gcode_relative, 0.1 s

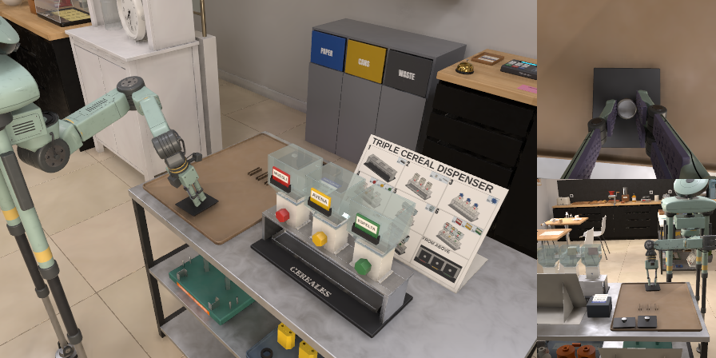R 564 -285 41, 34 3 -94, 8 -100 0, 24. Base. Camera -106 -1322 892, 59 60 -54, 72 -70 0

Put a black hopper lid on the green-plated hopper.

G91 G1 X-1.8 Y-3.0 Z12.8 A-0.4 B-0.2 C-1.0 S14.9
